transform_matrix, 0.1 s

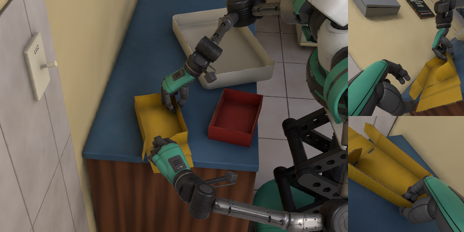R 534 -61 15, 0 0 -100, 99 17 0, 0, tips 14 38 124, 23 49 124, 6 50 123, -10 43 56, -22 42 51. L 569 201 65, 35 -65 -68, -32 60 -74, 43, tips 15 -18 125, 23 -76 126, 6 -76 125, -10 -40 66, -22 -39 60. Base. Camera 554 1113 981, -1 -76 -65, -100 2 -1
right matrix: -0.172 0.985 -0.002 0.534 0.985 0.172 -0.003 -0.061 -0.003 -0.003 -1.000 0.015; gripper: 0.000; thumb: 0.014 0.038 0.124; index: 0.023 0.049 0.124; middle: 0.006 0.050 0.123; ring: -0.010 0.043 0.056; little: -0.022 0.042 0.051
left matrix: -0.882 -0.318 0.347 0.569 -0.471 0.598 -0.649 0.201 -0.001 -0.736 -0.677 0.065; gripper: 0.043; thumb: 0.015 -0.018 0.125; index: 0.023 -0.076 0.126; middle: 0.006 -0.076 0.125; ring: -0.010 -0.040 0.066; little: -0.022 -0.039 0.060
base: 0.000 0.000 0.000

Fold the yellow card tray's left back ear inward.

right matrix: -0.171 0.985 -0.015 0.533 0.985 0.171 -0.008 -0.061 -0.006 -0.016 -1.000 0.003; thumb: 0.018 0.060 0.116; index: 0.021 0.043 0.121; middle: 0.006 0.043 0.120; ring: -0.011 0.042 0.056; little: -0.021 0.042 0.051
left matrix: -0.853 -0.357 0.382 0.609 -0.523 0.590 -0.616 0.189 -0.005 -0.724 -0.690 0.059; gripper: 0.048; thumb: 0.015 -0.014 0.125; index: 0.023 -0.079 0.126; middle: 0.006 -0.080 0.125; ring: -0.010 -0.040 0.067; little: -0.021 -0.039 0.060
